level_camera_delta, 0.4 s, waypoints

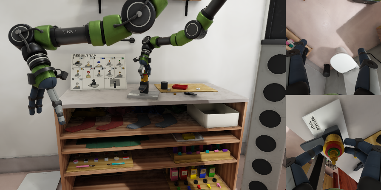R 12 218 1346, 1 100 0, 43 -1 90, 48, tips 0 -33 130, 12 32 131, -12 32 131. L -293 215 595, 0 100 0, 81 0 -58, 126, tips 0 75 145, 12 -74 147, -12 -74 147. Base. Camera 344, 0 24 97, 100 -1 0

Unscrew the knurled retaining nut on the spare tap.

R500500500500608501501t500499501i500500500m500500500 L500500500 B500500500
